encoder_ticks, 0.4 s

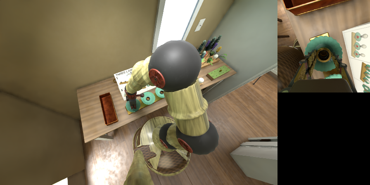R joints -27 -2 37 122 0 23 -60, 351 163 99, 0 0 -100, 100 -4 0, 55. Torso joints 245. Base. Camera 39 180 898, 46 -10 -88, -21 -98 0
1741,2021,2468,3436,2044,2312,1361,55,245,0,0,2048

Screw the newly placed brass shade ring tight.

1741,2019,2469,3436,2053,2309,1945,48,245,0,0,2048
